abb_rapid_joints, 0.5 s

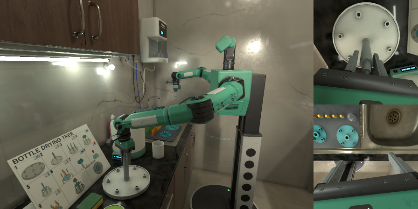R joints 124 77 -121 126 -83 88 -133, 437 -378 291, 0 0 -100, 0 -100 0, 110. L joints 81 59 -95 71 90 -76 68, 647 529 127, 0 0 -100, 83 -56 0, 36. Torso joints 761. Base. Camera 356 1268 609, 16 -96 -23, -99 -16 -2
T_ROB_R: MoveAbsJ [124.0,76.7,-120.9,125.9,-82.7,87.5,-133.1], vmax, fine, tool0;
T_ROB_R: g_MoveTo 110.0;
T_ROB_L: MoveAbsJ [80.7,59.5,-94.7,71.1,89.9,-76.4,67.8], vmax, fine, tool0;
T_ROB_L: g_MoveTo 35.7;
Set_torso [761.3];
Set_base [0.0,0.0,0.0];

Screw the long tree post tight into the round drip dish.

T_ROB_R: MoveAbsJ [124.5,76.7,-120.6,125.8,-82.1,88.2,-133.1], vmax, fine, tool0;
T_ROB_L: MoveAbsJ [81.8,59.8,-95.6,71.6,90.3,-76.4,126.9], vmax, fine, tool0;
Set_torso [756.0];
